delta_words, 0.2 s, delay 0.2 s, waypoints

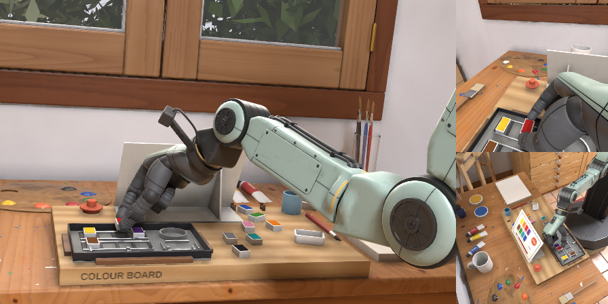R -137 332 1049, -53 83 -16, -29 0 96, 14, tips 20 32 149, 21 77 150, 8 54 76, -14 52 67. Base. Camera 397, 2 20 98, 100 -9 0

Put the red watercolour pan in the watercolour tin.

R right 1 down 10 near 1 cw 2 close 14t501507499i501494498m500499501r500500501 B500500500
